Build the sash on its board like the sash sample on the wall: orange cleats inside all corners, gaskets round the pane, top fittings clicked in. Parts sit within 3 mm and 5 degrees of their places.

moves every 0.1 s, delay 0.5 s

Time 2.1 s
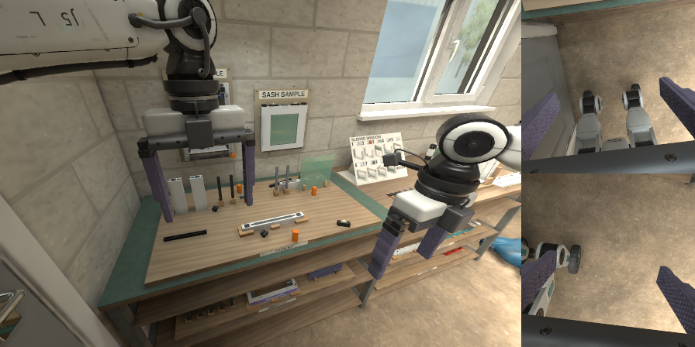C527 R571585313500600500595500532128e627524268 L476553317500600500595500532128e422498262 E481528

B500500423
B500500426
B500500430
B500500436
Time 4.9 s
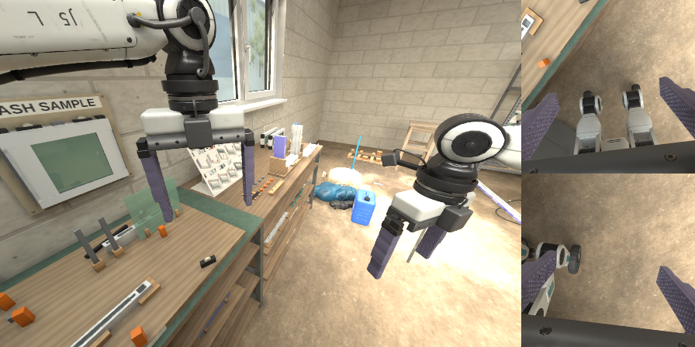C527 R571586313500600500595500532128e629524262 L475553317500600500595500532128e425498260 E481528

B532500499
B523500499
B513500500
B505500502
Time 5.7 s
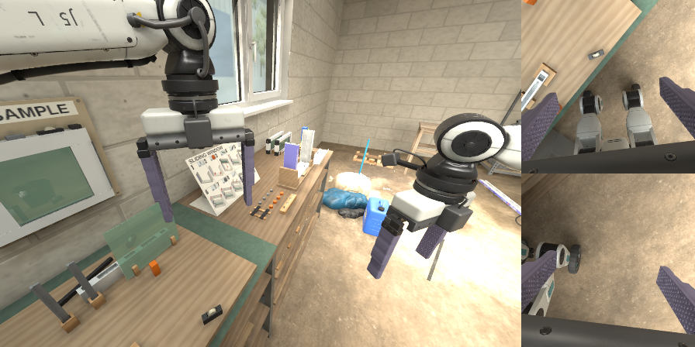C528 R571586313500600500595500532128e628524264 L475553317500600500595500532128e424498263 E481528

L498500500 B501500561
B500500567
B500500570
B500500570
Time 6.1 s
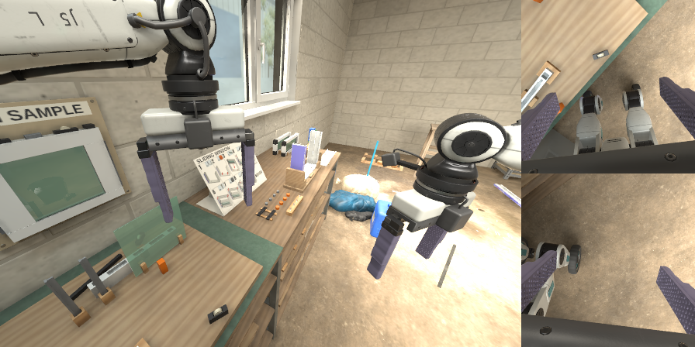C527 R570586313500600500595500532128e629524264 L475553317500600500595500532128e424498265 E481528

B500500566
B500500558
B500500547
B500500534
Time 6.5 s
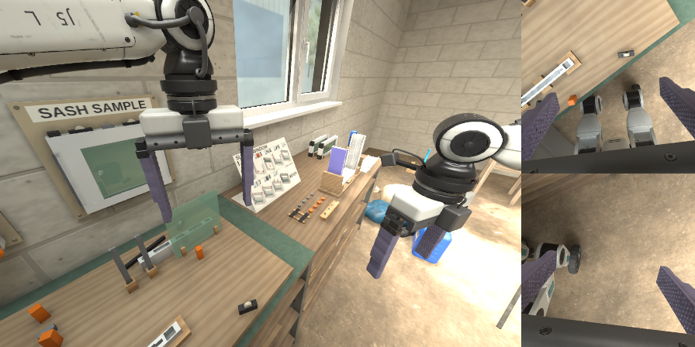C527 R570586313500600500595500532128e629524262 L475553317500600500595500532128e424498266 E481528

L501500500 B500500520
hold
R501500499 L502500500
hold
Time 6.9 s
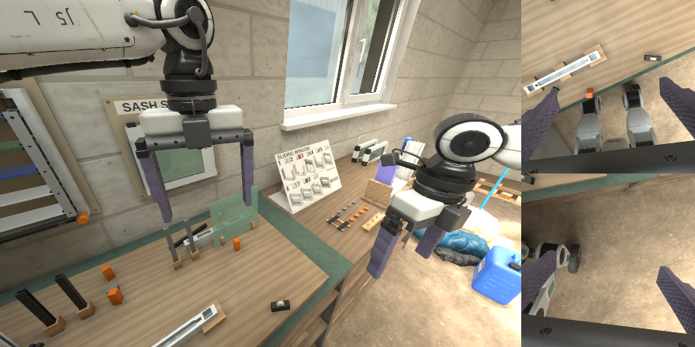C527 R570585313500600500595500532128e629524263 L475553317500600500595500532128e424498265 E481528

L500500500
hold
hold
hold
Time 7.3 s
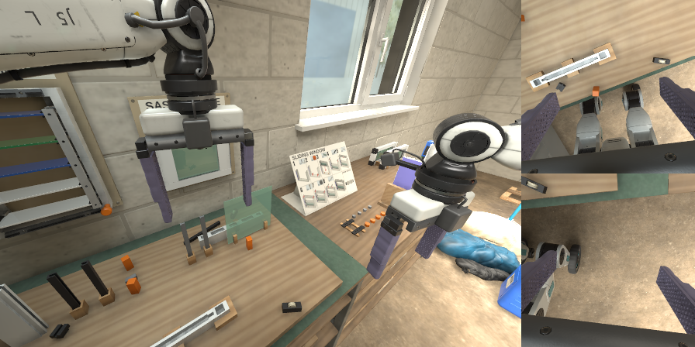C527 R570585313500600500595500532128e628524266 L475553317500600500595500532128e423498264 E481528

L490508496500494500500
L478517492500487500460
L466524489500481500460
L460528487500477500460
L458529486500475500460e461505480
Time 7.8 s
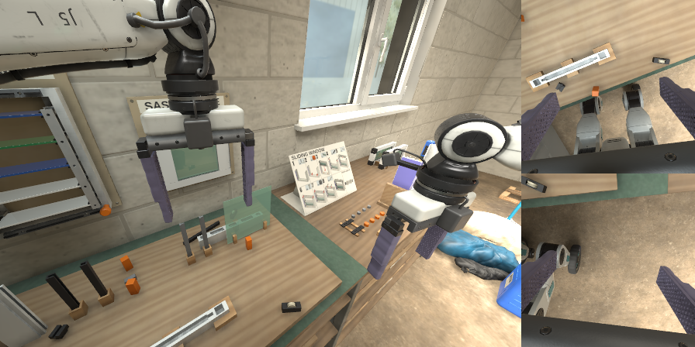C527 R570585313500600500595500532128e628524265 L475553317500600500595500532128e423498264 E481528

L458529485499475500460e464505478
L458529485499475500500e467507478
L457530486500475500500e468510478
L457530486500475500500e470510477
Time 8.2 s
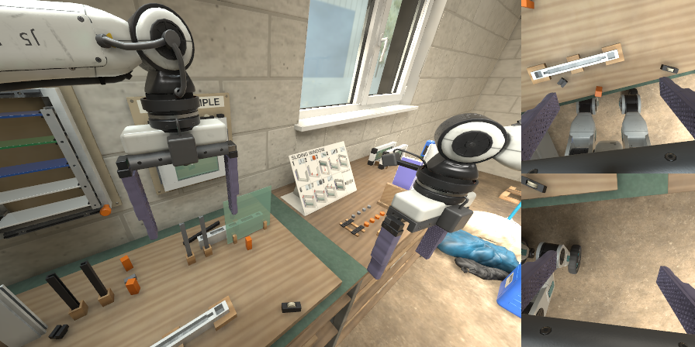C527 R570585313500600500595500532128e628524265 L467559314500600500588500548122e414499261 E481528

L457530485499475500500e473511477
L458530485499475500500e475512477
L458530486500475501500
L457529486500476501500
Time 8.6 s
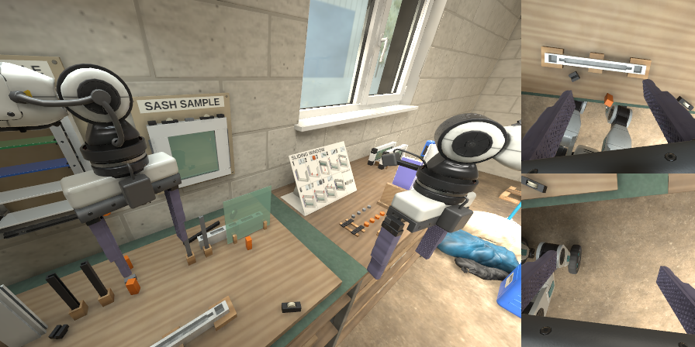C527 R570585313500600500595500532128e628524265 L448573307500600500563500578078e397502252 E481528

L457529486500476500500
L458530486500475500500
L458530486500475501500e482523476
L458530486499475501500e482529476
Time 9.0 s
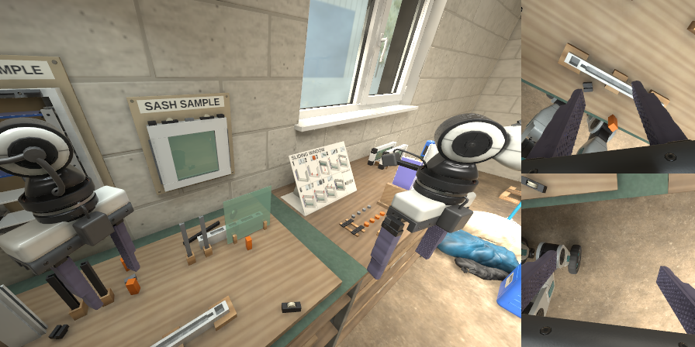C527 R570586313500600500595500532128e628524265 L429586301501600500528500596060e384508241 E481528

L459528486500476500500e485528476
L467522489500482500500e490518480
L479515493500488501500
L490507497500494501500
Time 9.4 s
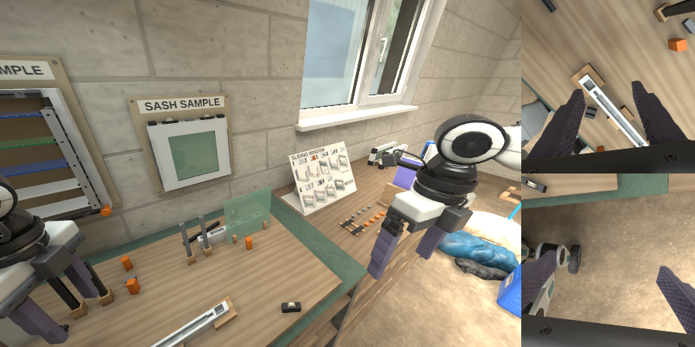C527 R570586313500600500595500532128e628525265 L410600295501600500490500600060e375515230 E481528

L497502499
hold
hold
hold
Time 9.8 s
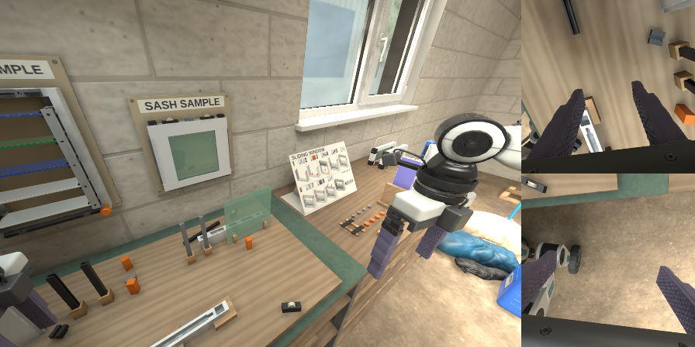C527 R571585313500600500595500532128e628524265 L393612289501600500457500590060e368526220 E481528

hold
hold
L500499501
hold
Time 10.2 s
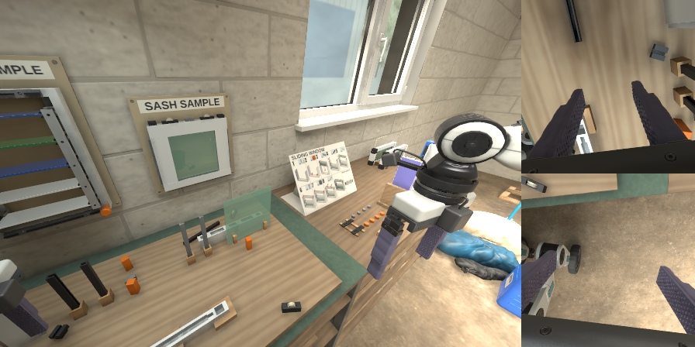C527 R570586313500600500595500532128e628524265 L390614288500600500452500588060e368527218 E481528

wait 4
R500501501500501501500
R500503502500501503500
R499504503499501504500
R498504504499502504500e502511501
R497506505499502504500e502516503
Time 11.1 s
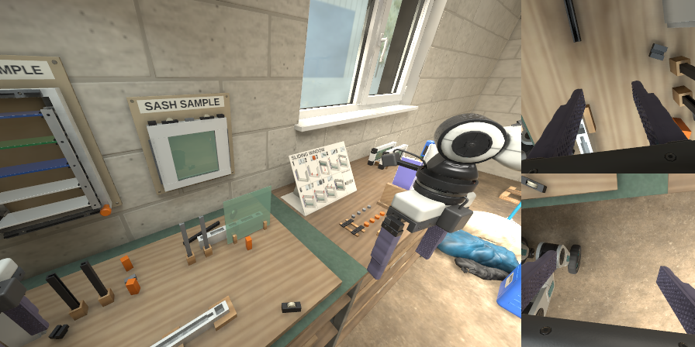C527 R570586313500600500595500532128e628524265 L390613288500600500453500588060e368527219 E481528

R496507505499501505500e502518503
R495508506499501505500e501516504 L501500500
R492508507499500505500e500517507
R490509507498500506500e500519509
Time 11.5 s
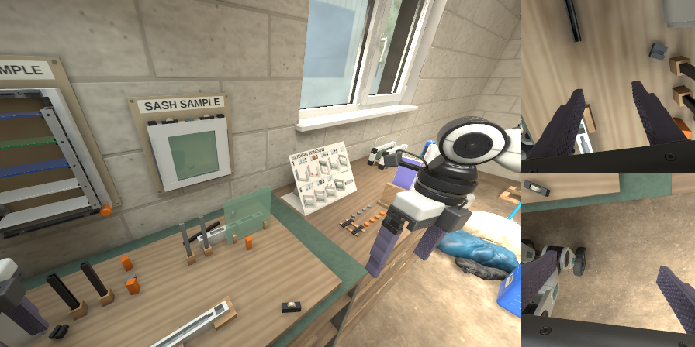C527 R570587314496600499595505530128e629526265 L390613288500600500453500588060e368527219 E481528

R488509508498499506500e497518510
R485509510499498505500e495518512
R483509510499497504500e494516516 Le501500500
R482508510499496504500e493513517
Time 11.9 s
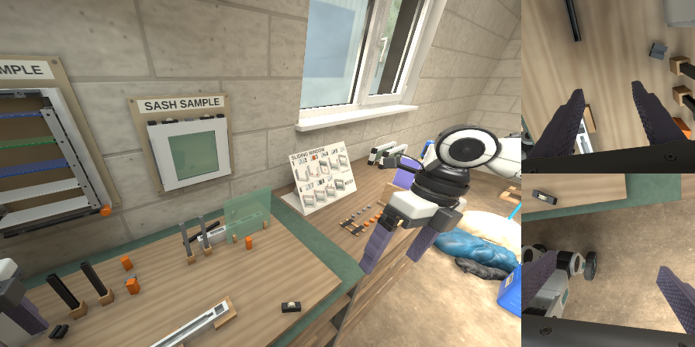C527 R568590316488599498595512528128e630533266 L390613288500600500453500588060e368527219 E481528

R481506511499495503500e491509520
R481506511499495501500e489505521 Le500499499
R481504512501494500500e488503521
R483503512501494499500e488499521
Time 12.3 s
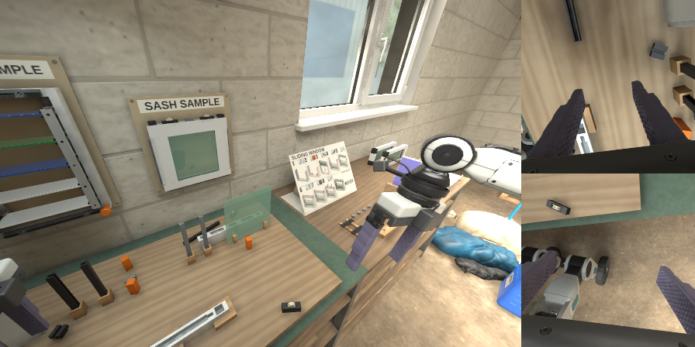C527 R562594320480598494593521530128e628542271 L390613288500600500453500588060e368527219 E481528

R485502512501494497500e488494520
R487500513502494496500e487492520
R489499512503495496500e487490518
R492498513503496495500e488488515 Le500499500
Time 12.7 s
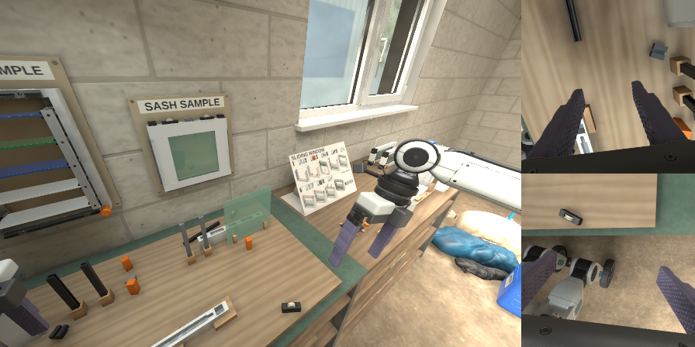C527 R554597325477597491590524536128e624546280 L390614288500600500453500588060e368527219 E481528

R495497513503496494500e488486513
R497496512503496494500e489486511
R499495511504497494500e490486509
R501495511504498495500e491486507
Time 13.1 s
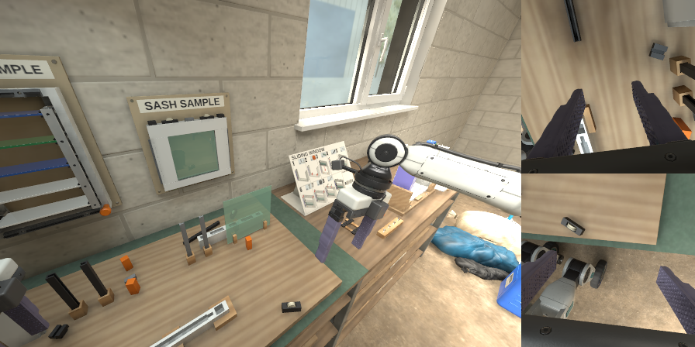C527 R548597331483598491587520545128e618544289 L390613288500600500453500588060e368527219 E481528

R502495510503498496500e493487505
R502495508502499496500e493490505
R502496506502499497500e495492503
R501498503501499498500e498495501
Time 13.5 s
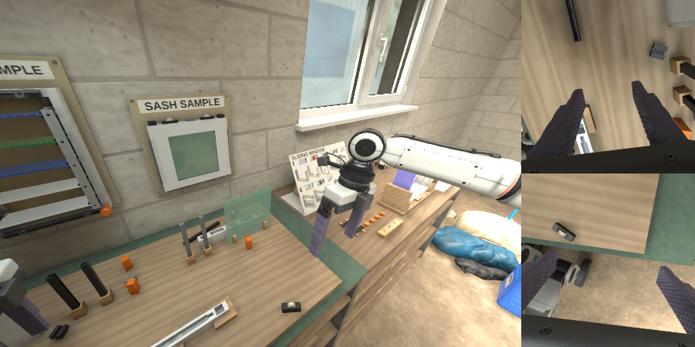C527 R545596336492600495585510551128e612538295 L390614288500600500453500588060e368527219 E481528

R501499501501500499500
hold
hold
E501500
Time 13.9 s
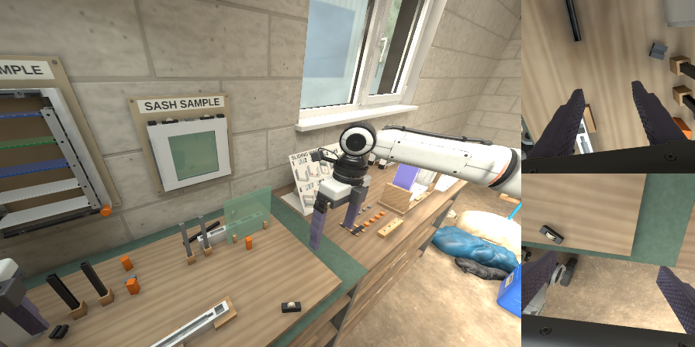C527 R546594340499600499585502553128e609533298 L390613288500600500453500588060e368527219 E481528

E514509
E541526
E572545
E592558
E593559
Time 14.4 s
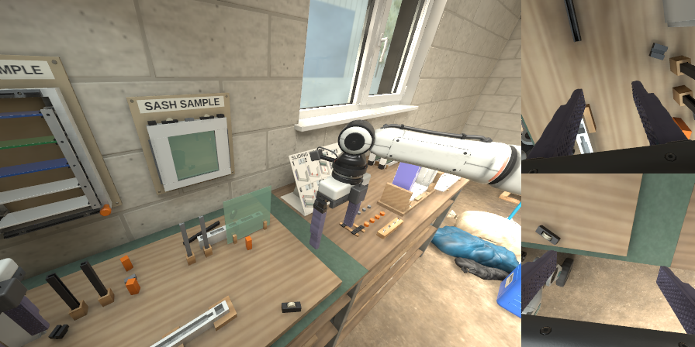C527 R547593341500600500584500554128e608532298 L390613288500600500453500588060e368527219 E481528

E572546
hold
hold
R500500501
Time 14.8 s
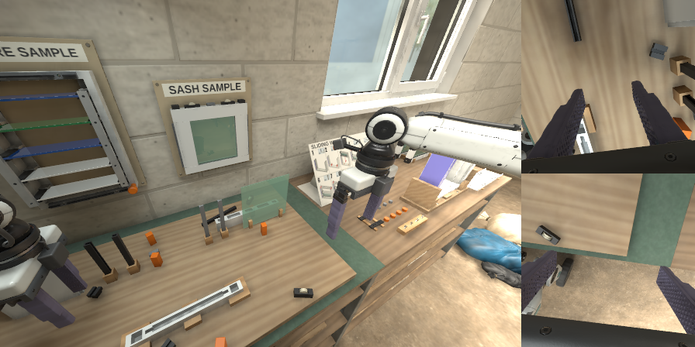C533 R562591333500600500591500541128e617530282 L400611304500600500466500594060e368525238 E490533

hold
hold
hold
hold
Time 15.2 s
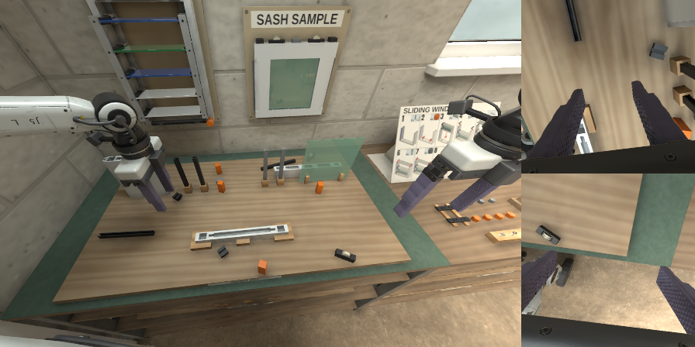C545 R594587308500600500600500508128e629525242 L431607334500600500499500600060e379520283 E509545

L488506497500499504500e496509498
L475512493500499509476e493511495
L465516489500499512500e493510494
L459518488500499514500e491513492
L456519487500499514500
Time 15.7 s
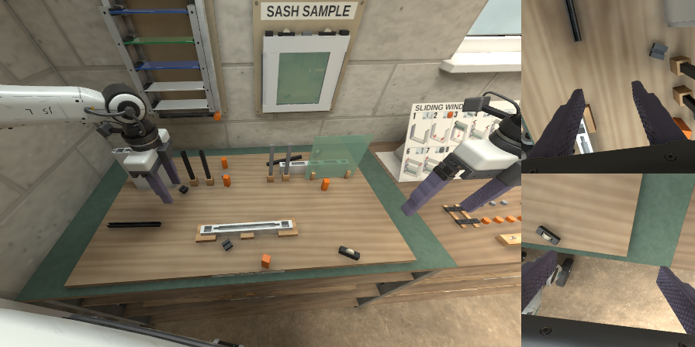C546 R595586306500600500600500506128e629525239 L433606335500600500501500600060e380520286 E510546

L456520487499499515500e492512492
L457519487499499515500e494515494
L460518488500500514500e494512493
L469513490500500511500e495509494
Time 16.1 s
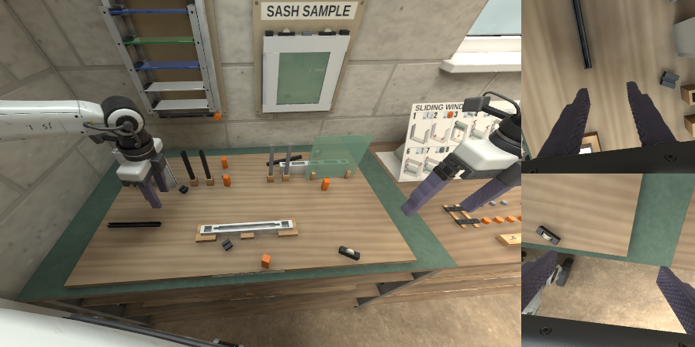C546 R595587306500600500600500506128e629525239 L421612332486599500499500600038e378524284 E510546

L480508493500499508500e497509497
R500499500 L490504497
hold
hold
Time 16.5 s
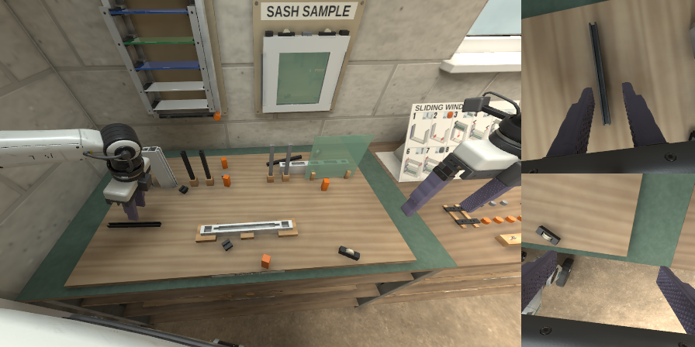C546 R595587306500600500600500506128e629525239 L402621326465594499498500600036e374530280 E510546

hold
L501510500500501500500
L501520500
L501520500
